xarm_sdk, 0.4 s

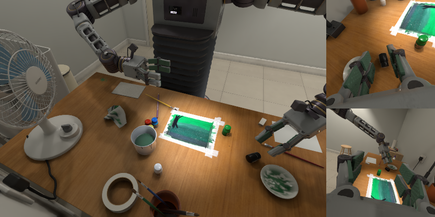R 497 52 192, -1 100 -1, 100 1 0, 81. L 591 450 81, 50 -54 -67, -74 -68 0, 40. Camera 962 266 525, -63 -30 -72, -40 92 -3
right.set_servo_cartesian([497.5, 52.5, 192.4, -160.0, -89.3, 70.4])
right.set_gripper_position(614)
left.set_servo_cartesian([591.4, 450.0, 80.9, -179.9, -47.7, -47.4])
left.set_gripper_position(304)

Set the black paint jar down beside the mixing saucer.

right.set_servo_cartesian([496.7, 52.4, 192.0, -161.3, -89.4, 71.7])
left.set_servo_cartesian([592.0, 449.0, 77.0, -180.0, -47.7, -47.4])
